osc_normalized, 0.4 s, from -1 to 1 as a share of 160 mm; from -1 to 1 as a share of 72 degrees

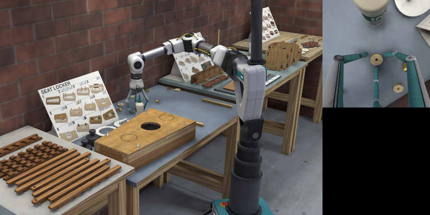R 529 -478 12, 0 0 -100, 86 -51 0, 57, tips 0 -35 200, 30 17 200, -30 17 200. Base. Camera 765 1832 971, -15 -91 -37, -99 16 1

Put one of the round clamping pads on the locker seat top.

[0.000, 0.001, 0.002, 0.000, 0.000, 0.000, 0.46, 0.000, 0.028, -0.001, -0.029, -0.016, -0.002, 0.032, -0.018, -0.002, 0.000, 0.000, 0.000]
